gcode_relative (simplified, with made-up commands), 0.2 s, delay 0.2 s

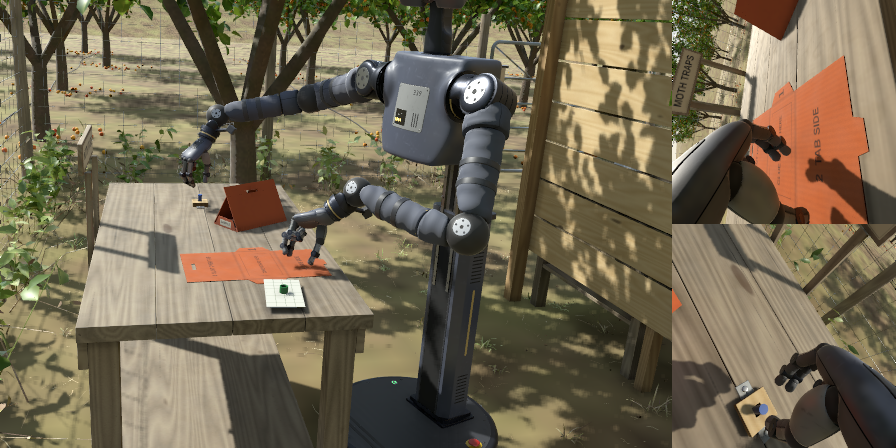R 438 -660 82, -12 -3 -99, 97 20 -12, 36, tips 15 22 125, 24 72 126, 6 72 125, -10 40 66, -21 39 60. L 417 -18 39, 46 13 -88, -34 94 -4, 62, tips 15 -5 125, 24 -81 126, 6 -83 125, -10 -40 66, -21 -39 60. Base. Camera 1237 1400 616, -52 -80 -29, -85 53 7

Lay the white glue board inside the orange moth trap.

T1 G91 G1 X0.0 Y0.0 Z0.0 A0.0 B0.0 C0.0 S35.7
T2 G91 G1 X17.1 Y22.7 Z7.1 A-0.1 B1.8 C-0.4 S43.0
T2 M100 (thumb) 0.1 1.7 -0.2
T2 M100 (index) 0.2 3.7 -0.2
T2 M100 (middle) 0.0 3.5 0.1
T2 M100 (little) 0.3 -0.3 -1.7
